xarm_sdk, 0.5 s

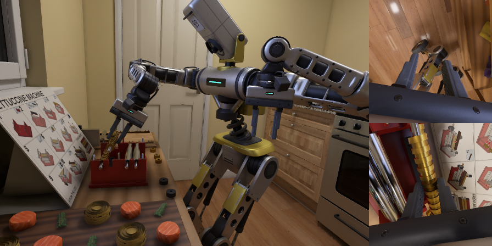R 519 -3 125, 45 -19 -87, 81 -31 49, 23. L 220 340 197, 0 0 -100, 64 -77 0, 40. Base. Camera 709 703 341, -53 -82 -22, -84 54 5
right.set_servo_cartesian([519.3, -3.1, 124.7, 150.5, 0.9, 68.5])
right.set_gripper_position(180)
left.set_servo_cartesian([220.2, 340.2, 196.8, 179.9, 0.0, 39.9])
left.set_gripper_position(306)
base.move(0.0, 0.0, 0.0)

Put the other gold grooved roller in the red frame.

right.set_servo_cartesian([521.7, 10.7, 110.5, 148.0, 0.1, 68.3])
right.set_gripper_position(2)
left.set_servo_cartesian([220.0, 340.0, 197.1, 179.8, 0.0, 39.9])
